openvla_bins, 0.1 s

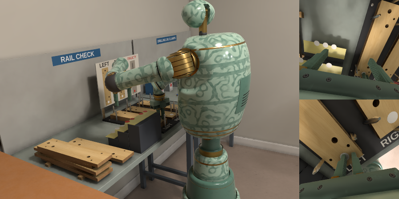R 69 111 1579, 9 95 31, 86 -23 45, 15. L -152 9 1522, 6 95 29, 54 -27 79, 110. Base. Camera 623, -6 -95 -29

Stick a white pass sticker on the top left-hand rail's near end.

128 128 128 128 128 128 36 128 128 128 128 128 128 255 128 128 128
